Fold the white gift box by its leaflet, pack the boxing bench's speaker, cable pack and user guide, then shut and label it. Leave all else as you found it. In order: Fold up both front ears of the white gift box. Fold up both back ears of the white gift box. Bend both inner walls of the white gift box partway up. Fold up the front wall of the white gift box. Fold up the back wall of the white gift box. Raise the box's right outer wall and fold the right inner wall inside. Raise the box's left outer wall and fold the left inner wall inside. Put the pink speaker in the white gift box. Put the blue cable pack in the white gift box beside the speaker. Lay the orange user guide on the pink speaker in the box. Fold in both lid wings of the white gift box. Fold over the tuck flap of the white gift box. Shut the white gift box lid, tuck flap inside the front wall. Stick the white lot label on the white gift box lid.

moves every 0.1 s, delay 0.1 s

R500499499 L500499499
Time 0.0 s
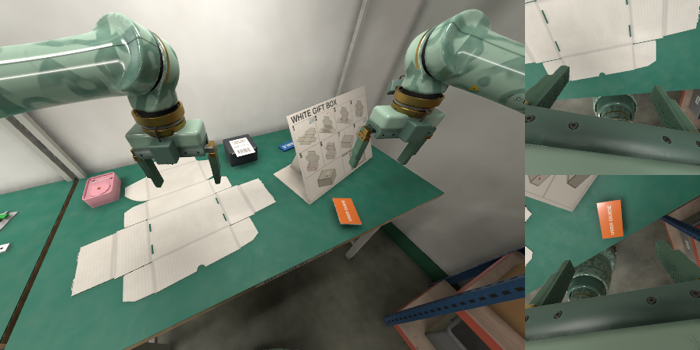C544 R568567328500600500600500507110e619530280 L461567312500600500600500508110e395520282

R500496499 L500497499e500491497
R500489499e500485496 L500490499e502478493
R500481498501500500500e499473493 L500480498501500500500e503466489
R500475498e498467493 L500474497e504461488
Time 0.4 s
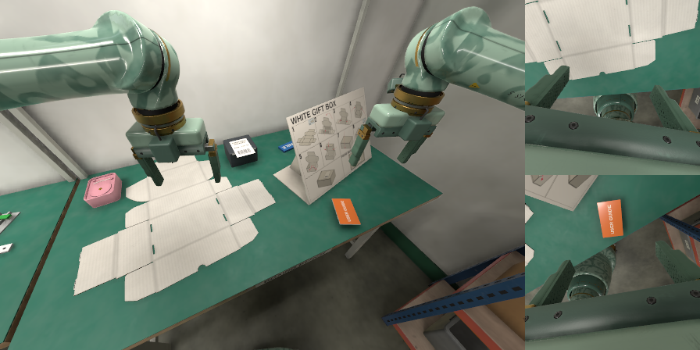C544 R568566329500600501600500507110e619527280 L461567314500600501600500508110e396515281

R500471498e497466494 L500471498e505460488
R500471500e496468495 L500472500e506463489
R500479500e497476496 L500479500e504473492
R500484500e498481497 L500484500e503479495
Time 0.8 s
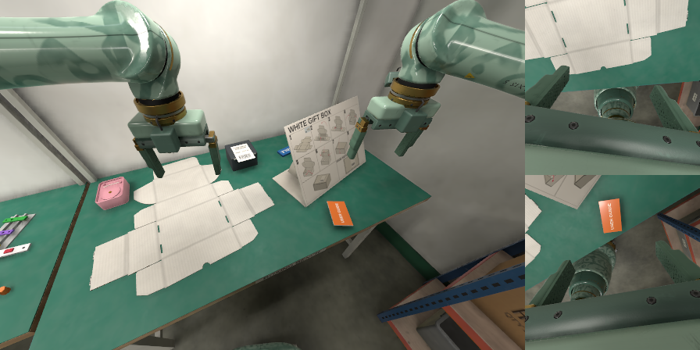C544 R567564333500600501600500507110e617523282 L461565318500600501600500508110e398509280

R500482500e497478496 L500482500e503476494
R500481500e497474496 L500481500e505474494
R500488500e497479497 L500486500500500500500e504478496
Re498489499 L500495501e502489498
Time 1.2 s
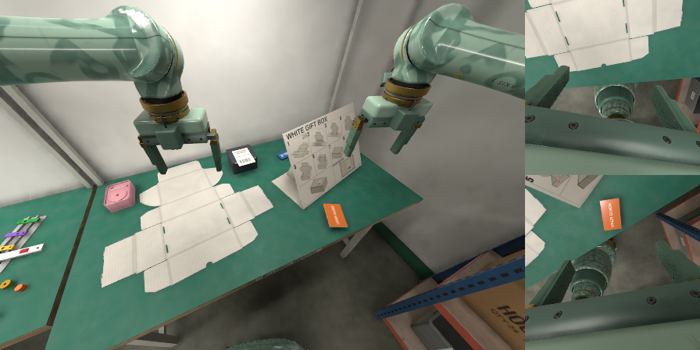C544 R567567337500600501600500507110e615523285 L461567322500600501600500508110e399508282

L500500501e501496499
hold
R500498500500500500500
hold
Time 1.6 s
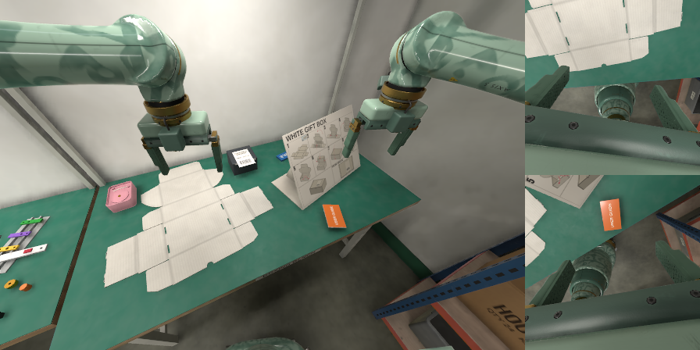C544 R567567337500600501600500507110e615523285 L461568322500600501600500508110e399508282

B500501500
B498506501
B495515503
R498498498 B492525505
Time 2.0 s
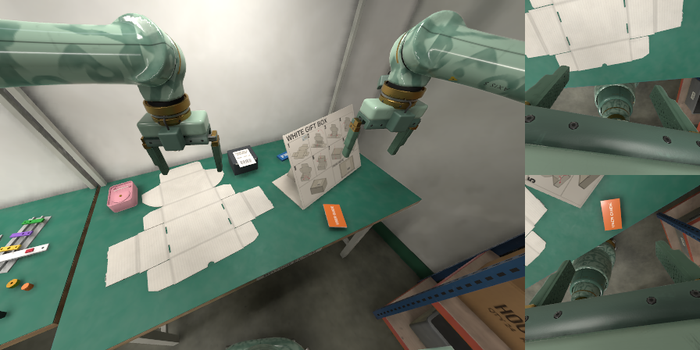C544 R567568337500600500600500507110e614523284 L460568322499600501600501508110e398508281

L497499498500500499500 B489534507
B486541509
B484545510
B483548510
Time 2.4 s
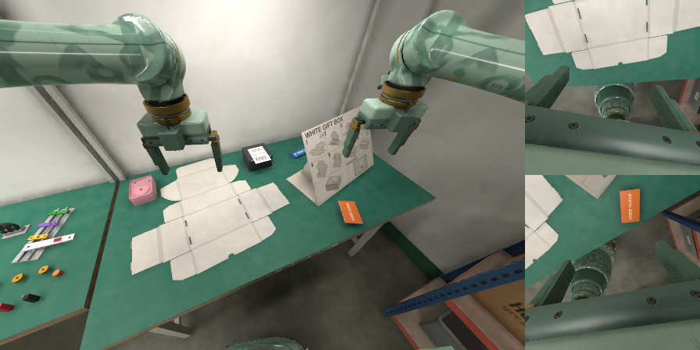C544 R567567337500600501600500507110e618523285 L461568322500600501600500508110e402508283

B483549510
L500499499 B484549510
B485545509
B487539508
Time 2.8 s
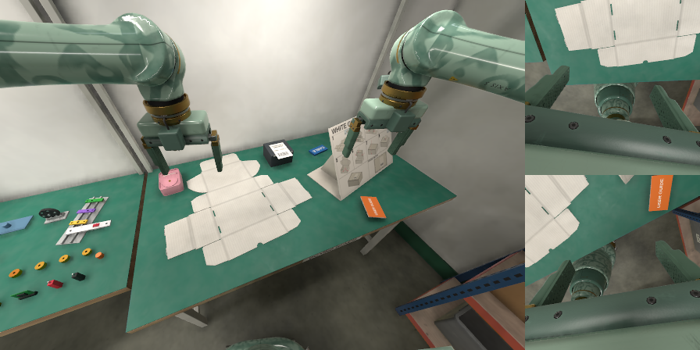C544 R567567337501600501600499507110e618523285 L461568322501600501600499508110e402508283

B490530507
B493522505
B496512502
hold
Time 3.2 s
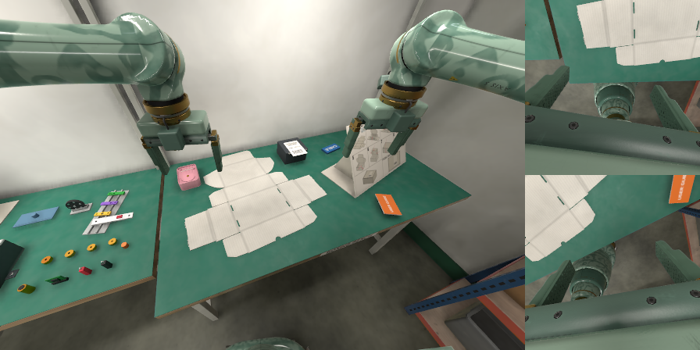C544 R567567337501600501600499507110e616523285 L461568322501600501600499508110e400508282

hold
hold
hold
hold
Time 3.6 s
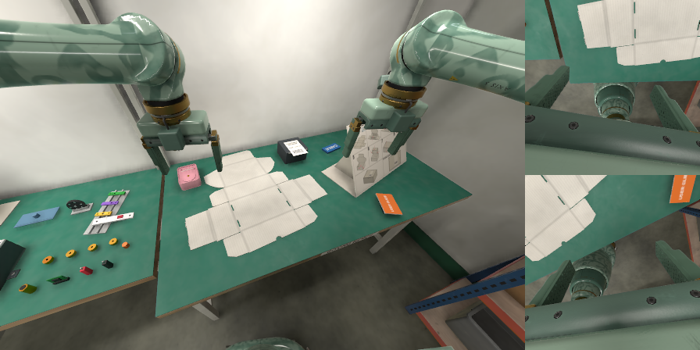C544 R567567337500600501600500507110e615523285 L461568322500600501600500508110e399508282

hold
hold
R494520502500497501460 L504520498500497499460
R487540505500494502460 L506540495500494499460
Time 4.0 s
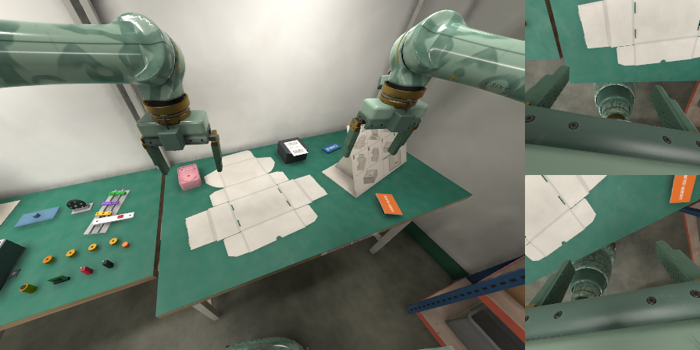C544 R566570338500600501600500509110e615524286 L461571322501600501600499509098e399510283

R485549507499493502460 L507549495500493499460
R485549508499493502500 L508549495501493498486
R485548507500493502500 L509549494501493498500
R484548506501493502460 L508548494501493498500
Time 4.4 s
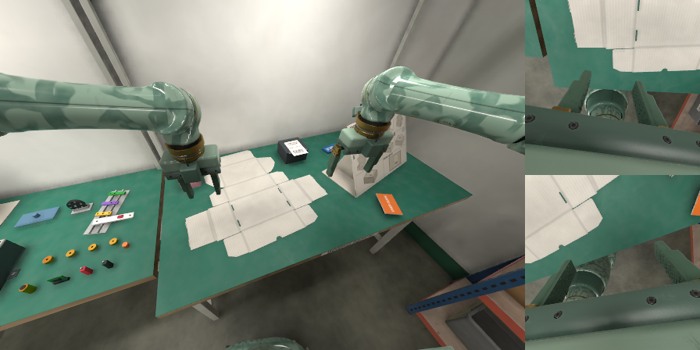C544 R560591341498600499598503519076e612535290 L465592320503600501598497519056e399520287

R484548506501493502480 L508548495500494499500
R485549507500494502500 L508548495500494499500
R485549507500493502500 L508549494501493498500
R485548507500493502500 L508548495501493498500
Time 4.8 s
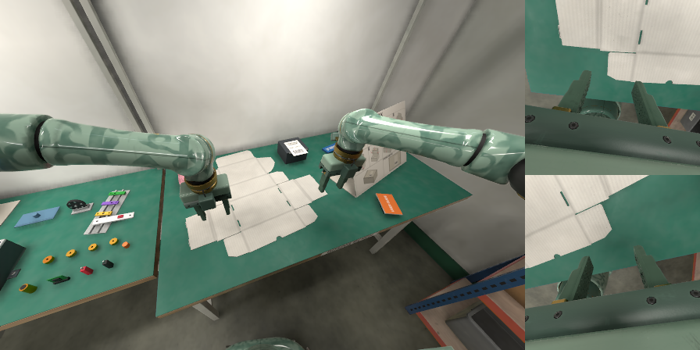C544 R554613344495600498596505529056e606547294 L468613318505600502596495529056e402532291

R485548507500493502500 L507548495501493498500
R485548507500493502500 L508548495501493498500
R484549507501493502500 L508549494501493498500
R485546507501494502500 L507545495501494499500
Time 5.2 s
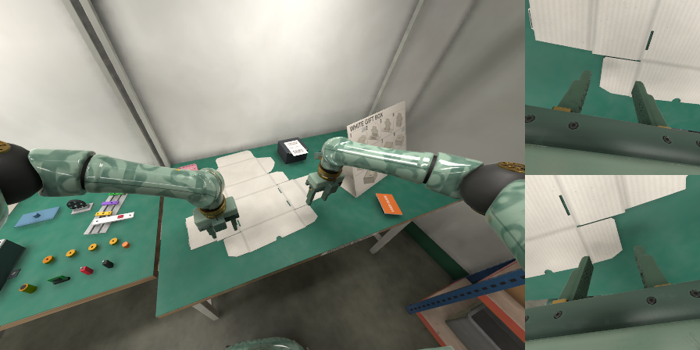C544 R547636347493600496591508540056e598559297 L472636315507600503592492539056e406546293

R491532504 L504532497501496499500
R497516502 L501517499
R499509500 L500509499
R500508499 L500508499500500500500
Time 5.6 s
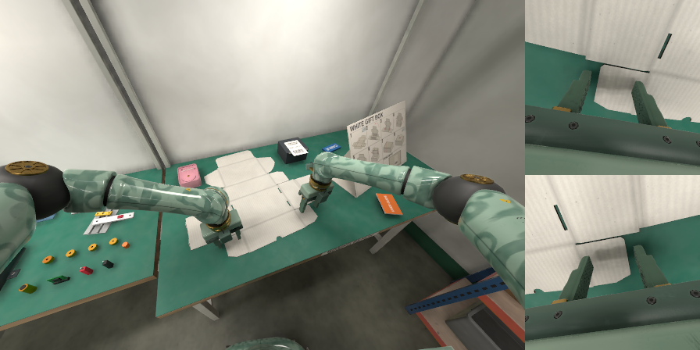C544 R545644348492600496591508541056e593565298 L473644315508600504591491542056e408553293

R500505500
L500501500
R500500500
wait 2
R500501500
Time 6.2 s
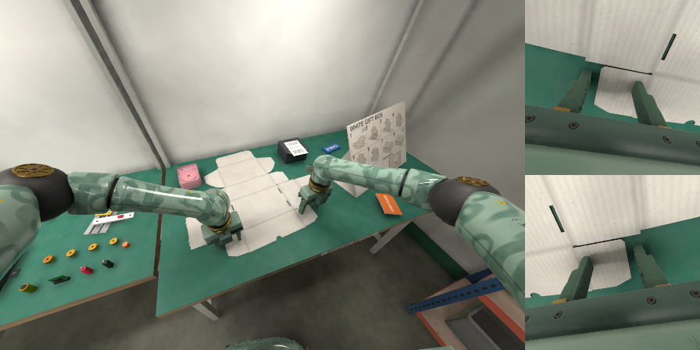C544 R545645348493600497591508541056e593565298 L473645315507600504590492542056e409553293

R500502500
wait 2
R495502499500499501500 L506501503
R490502497 L511501506
R489502497499499502500 L511501506
R491501497 L507501504
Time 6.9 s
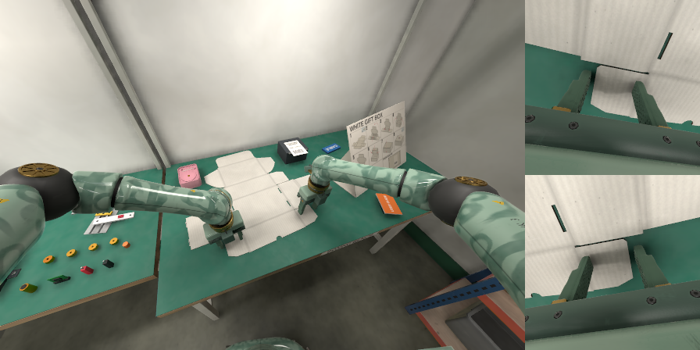C544 R543645348493600497591508542057e592566299 L475645316507600503591492542057e412554294

R493499498 L504499502
R493497497 L503496501
R492496492500501502500 L500496499501502498500
R490497484500503502500 L497496496501504498500
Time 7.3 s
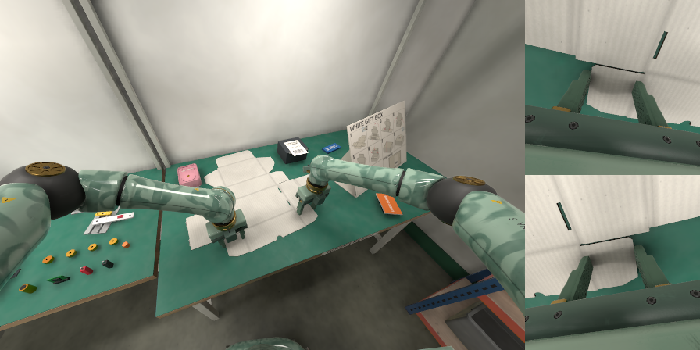C544 R543644346493600497591507541057e592565298 L475644316506600503591493541057e411553294

R488499475499505502500 L492497492501506498500
R486500467499507502500e512497495 L488498489501508498500
R484500461499509502500 L485498487500509498500
R482499457499510503500 L484498485500510498500
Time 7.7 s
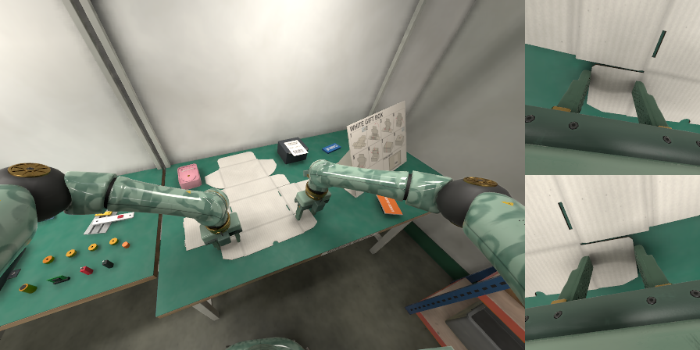C544 R540644337493600498594507534057e597564296 L470644312507600503594493533057e405552291

R481499456498510503500 L483498485500510498500
R481499456498510502500 L484499485500511498500
R481499458498510502500 L485499486500511498500
R482499461499509502500 L487498487500510498500
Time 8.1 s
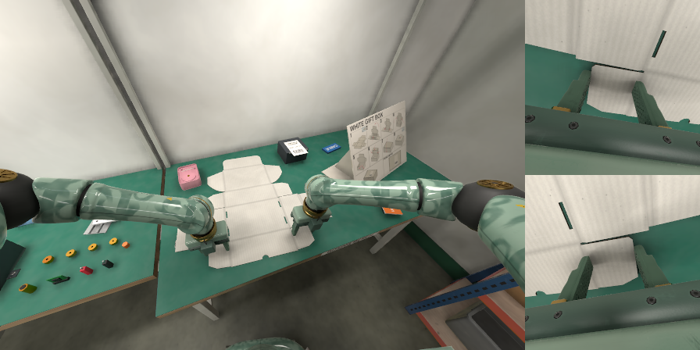C544 R534644318493600499598507517057e601564294 L461644306507600501598493516057e396552286

R484499468499507502500 L490498490500507498500
R487499476498505502500 L494499493500505498500
R491499487498503502500 L499499496500503498500
R494500494 L502499498
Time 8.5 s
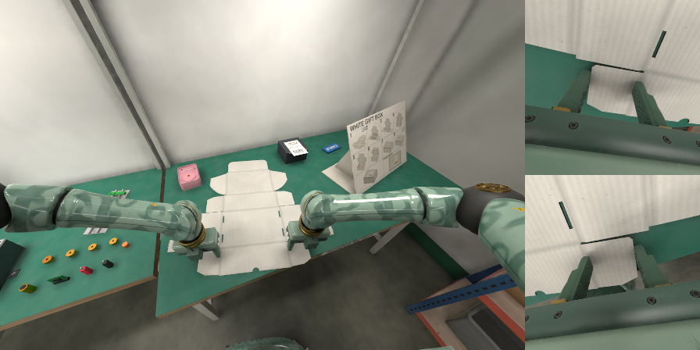C544 R530644309493600500599507509057e600566294 L456644303508600500599492509057e392551284

hold
hold
R496497500 L505496500
R496493501500499503500 L506493500501499498500
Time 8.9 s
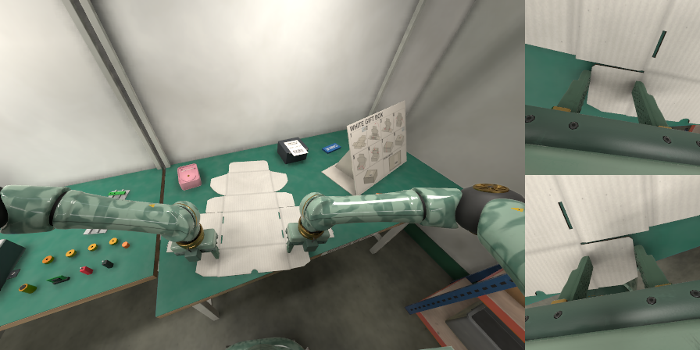C544 R530644309493600499599507509057e600565294 L456644303508600500599492509057e392551284

R495488501500499504500 L507488500501499496500
R493484500499499506497 L508483500501500494497
R489478499499500509500 L512477501501500491500
R484474498499500511489 L517474501501500489489
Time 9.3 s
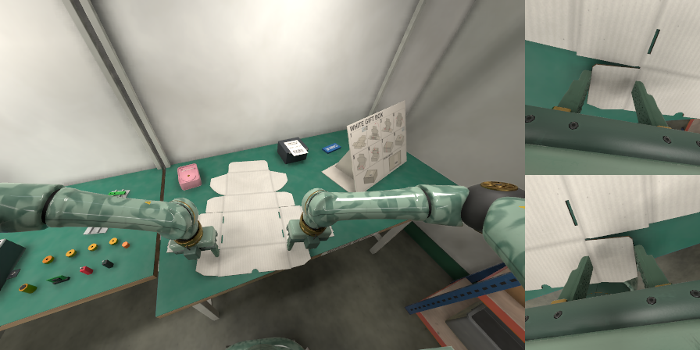C544 R529637310487599499599513509055e603563293 L458637303513599501599487509055e389548282

R480476497498499512500 L521476502501500488500
R475482497498499513489 L526482502501501486489
R474489497498500514500 L527489502501501486500
R473495497498500513500 L528496502501500487500
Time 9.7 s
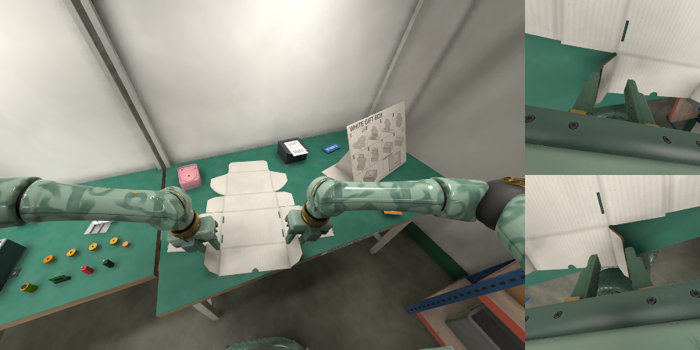C544 R522628310474596498596527510034e604561293 L465628304526596503596473509034e387546281

R472501496498500512500 L529503502501500488500
R471507496499500511500 L529509503501500488500
R475516497499500508500 L523517502500500492500
R482524497499500505500 L516525501500500496500
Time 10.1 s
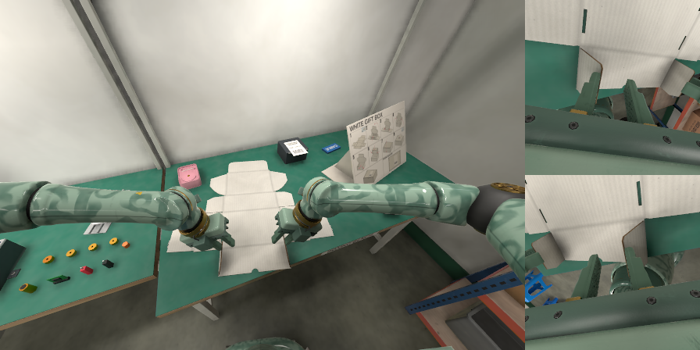C544 R510628308458591497590542509034e601567293 L477628305541591505591458508034e390553282

R489525498 L511524500500500497500e509515503
R495520499500500502500 L506519500500500498500
R497516499 L502515499500500498500
R497513499500500501500 L502513500
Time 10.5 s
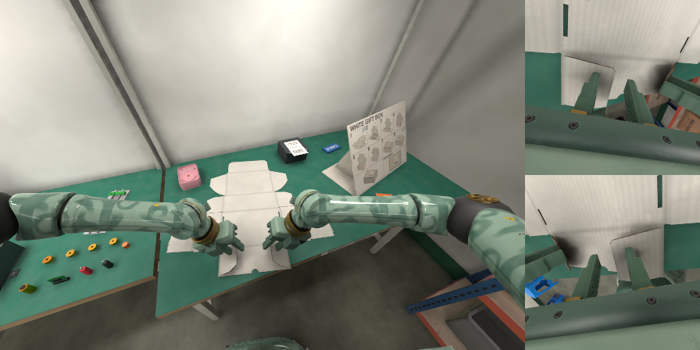C544 R506639308455589496589545509034e598573291 L481639305545589504589455508034e393558283

R498507499 L501508500
R500500500 L500500500
R503486500500500499500 L498486500500500501500
R508473501500500497500 L493473499500500503500
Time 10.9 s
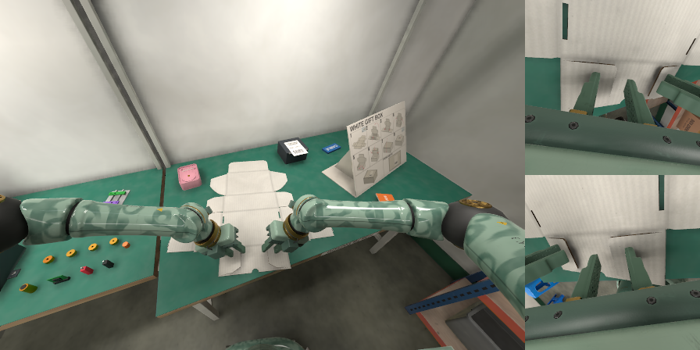C544 R506638307455589496589545509034e598573291 L481638305545589504589455508034e393558282

R520469502500500494500 L481469498500500506500
R531472504501500492522 L469472498499500508522
R537477511501500492500 L462476503499500508500
R538482520500500493500 L460480511499500507500
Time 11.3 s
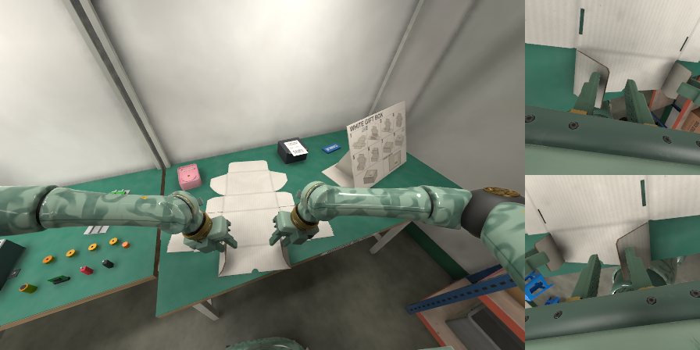C544 R515628309463593497592537509054e605563291 L471628305537593504592463509054e386548279

R532489533500500493500 L462488525499500507500
R523497543501500493500 L468497537499500507500
R515503549501500493500 L475503545499501507500
R509507551501500493500 L481507548499500506500
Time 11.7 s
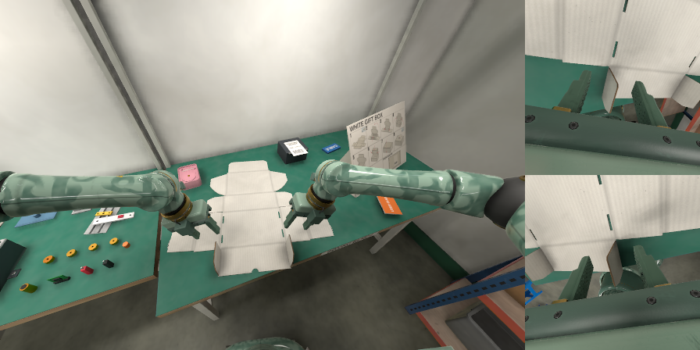C544 R528624327473596497596527509056e605558293 L455624320526596502596474509056e386543279

R504510551501500493500 L486509549499500506500
R500512551501500493500 L489512550500500507500
R497514551501500493500 L492515550500500507500
R496519548502500493500 L494519547500500507500
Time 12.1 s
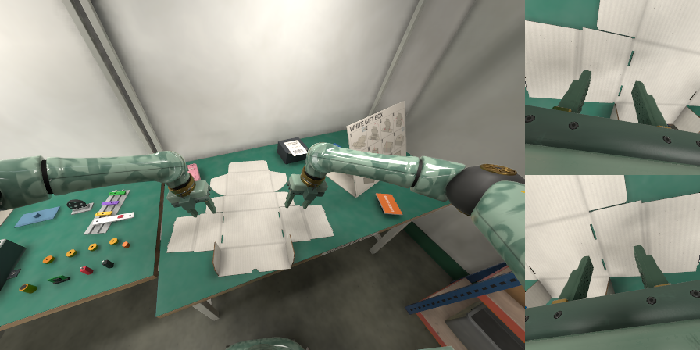C544 R529629348483598497598518510056e590559301 L451629340518598501598482509056e398547288

R497529537502500494500 L495529536500500507500
R498537523502500494500 L497537523501500507500e536523513
R499530510 L499529510
R499517503 L500516503
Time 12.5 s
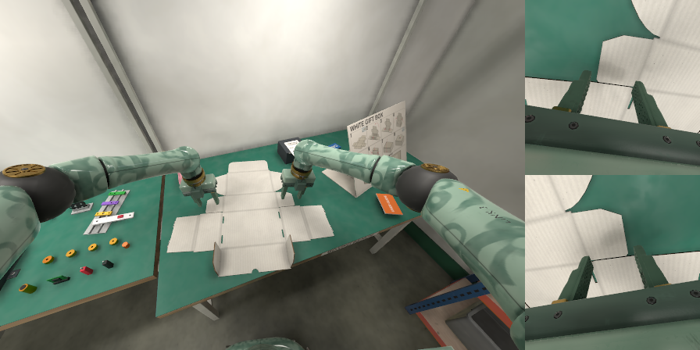C544 R528642359490599498599510510056e574565304 L449642351510600500599490509056e412556293

R500509500 L499510500
R499507500501500499500 L499508500
R500505500 L500505500
hold
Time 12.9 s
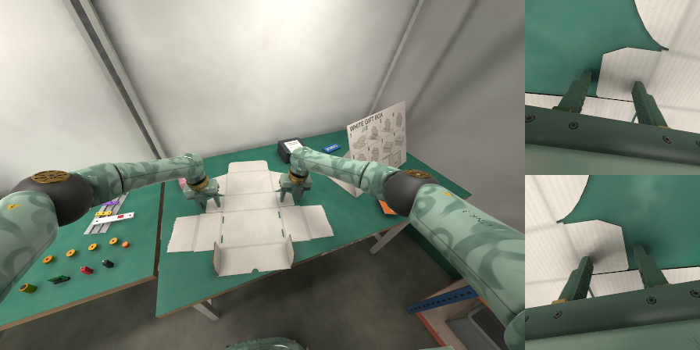C544 R528645360491600499599509510056e572567304 L449644352509600501599491509056e413558294

hold
R494503500 L507503499499499500500
R488503500 L512503500
R487503500 L513502500
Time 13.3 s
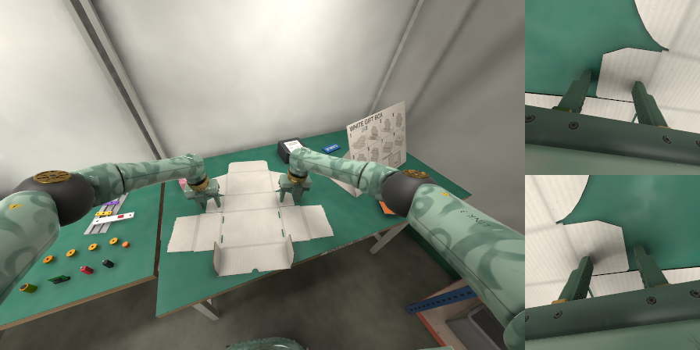C544 R527645360492600499599508510057e570567305 L450645352508600501599492510057e415558295

R490502499 L509502500500500499500
R493500499500500502500 L506500500
R493496499 L506496500500500498500
R492488499500499505500e507492502 L507487500500500496500
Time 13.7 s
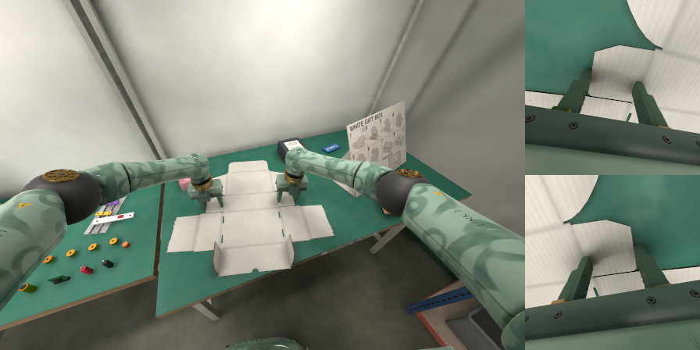C544 R526645359493600499599507509057e570567305 L452645352507600500599493510057e415558295

R491479498500499507497 L510479499501500493497
R487473497499500509500 L514473500501500491500
R482472497499500511489 L519473500501500489489
R478475497499500513500 L523476501501500487500
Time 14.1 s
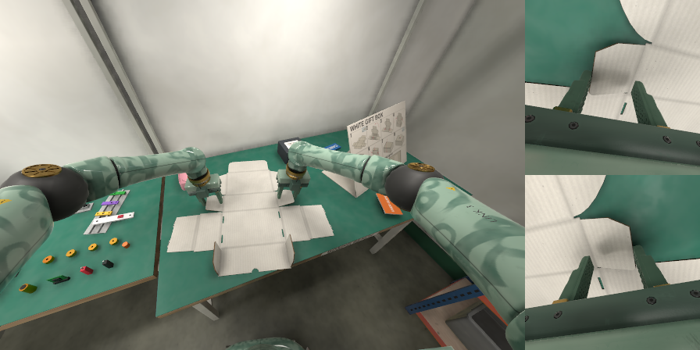C544 R525636360487599499599513509046e575562306 L453636352513599501599487511046e410553294

R473483496498499514489 L528483502501501486489
R473490496498499513500 L528490502501500486500
R472497496498500513500 L529498502501500487500e502506500
R470503496498500512500 L530504502501500488500
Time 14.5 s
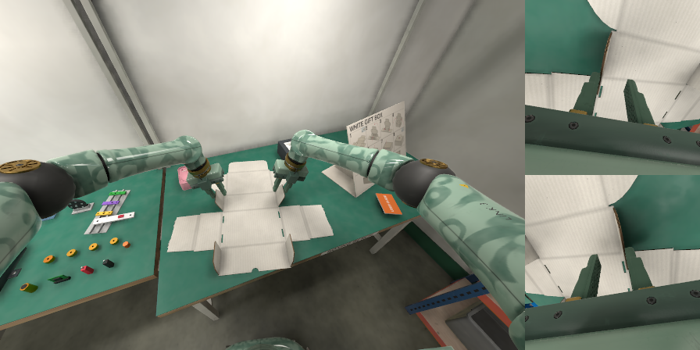C544 R513627359467595497594533509034e575562306 L464627354532595504594468510034e409552294

R470509496498500511500 L530510502501500489500
R475518496499500508500 L524519502500500492500
R483525497500500504500 L516525501500500496500
R489523499500500503500 L511524501500500497500
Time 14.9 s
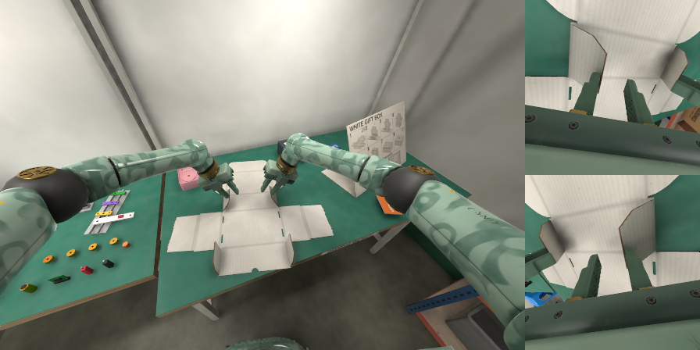C544 R504632357458590496590543509034e570568304 L474632354542591504590458510034e414559294

R494519499 L507519500
R497516499500500501500 L503516499501500499500
R497513499500500501500 L502513499501500499500
R498508499 L501508500500500499500
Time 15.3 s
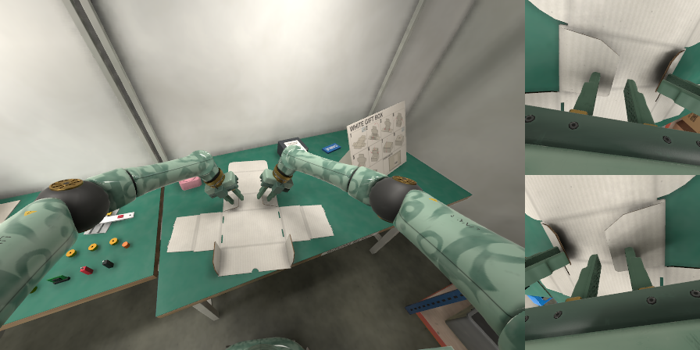C544 R501640357455589495589545509034e566572303 L477639354544590505589456509034e417564293

R500500499 L500500499
R503486500500500499500 L498487499500500501500
R508473501500500498500 L493474499500500503500
R519468501501500495500 L481468498499500506500
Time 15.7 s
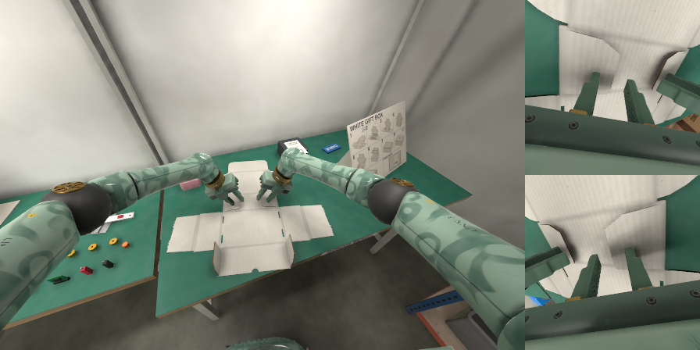C544 R502635357456590496589544509034e569569303 L475635354543590505590457509034e415561293

R531472501501500492522 L470472495499500508522e479472499
R539478500500500491500 L462476492499500508500e474473495
R543482496500500492500 L459480487499500507500
R544489488500500493500e537485493 L460488479499500506500
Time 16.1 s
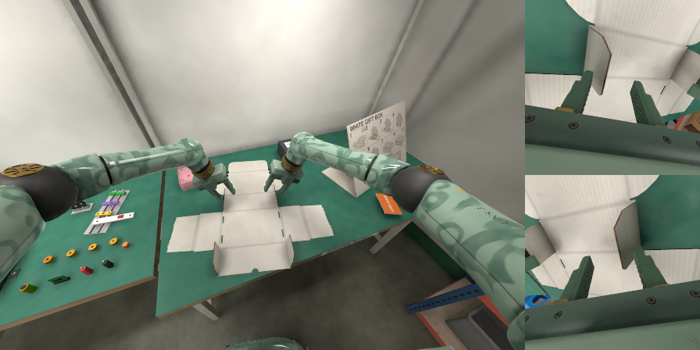C544 R517625357467594497594533509056e581562304 L460625351532595504594467510056e404550291

R544496482500500494500 L461495473499500506500
R544502478500500494500 L461502470498500507500
R544506477500499493500 L462506469498500507500
R542510478500499493500 L464510469499501506500
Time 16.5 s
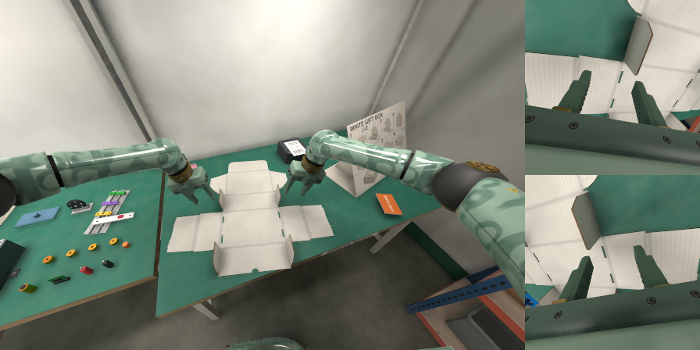C544 R536625349476597498597524510056e597558298 L444625339523597503597476510056e390546283

R541513478500500494500 L464512469499501506500
R540516478500500494500 L465515470499500507500
R538521479500500493500 L467519472499500507500e484500483
R527530485501500493500 L476529479498500506500
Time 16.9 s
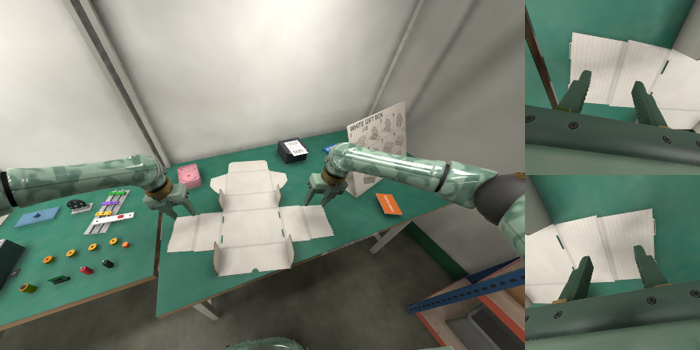C544 R551631341484599499598516510056e608558290 L431630329515599502598484510056e381546274

R517537491501500494500 L485537487498500506500
R507529496 L493530494499500504500
R502516499 L498516498
R500508499 L500508499
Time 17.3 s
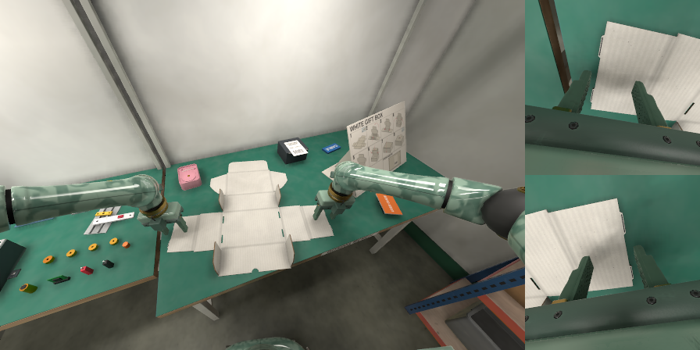C544 R557644337490600499599510510056e608563288 L425643324509600500599491510056e382551274

R500507499500500499500 L500507499
hold
hold
R495504500499500501500 L506502502500500500500
